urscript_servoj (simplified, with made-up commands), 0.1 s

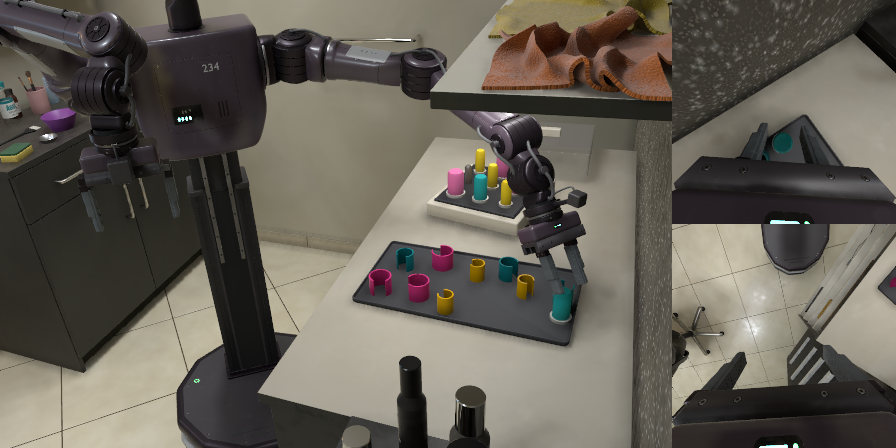R joints 136 17 -128 83 -75 45 146, 539 -133 328, 0 0 -100, 0 100 0, 110. L joints 78 59 -92 48 -43 1 -87, 665 588 93, 55 13 -83, 22 -98 0, 45. Torso joints 767. Base. Camera 1476 4 780, -85 17 -49, 24 97 -9
right: servoj([2.3722, 0.3007, -2.2415, 1.4441, -1.3132, 0.7927, 2.5545])
right: rq_move(0)
left: servoj([1.3652, 1.0367, -1.5982, 0.8405, -0.7463, 0.0261, -1.5118])
left: rq_move(150)
set_torso([0.767])
set_base([0.000, 0.000, 0.0000])

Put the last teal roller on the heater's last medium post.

right: servoj([2.3718, 0.3002, -2.2417, 1.4433, -1.3132, 0.7930, 2.5543])
left: servoj([1.3122, 1.0071, -1.5996, 0.7977, -0.6921, 0.0437, -1.5106])
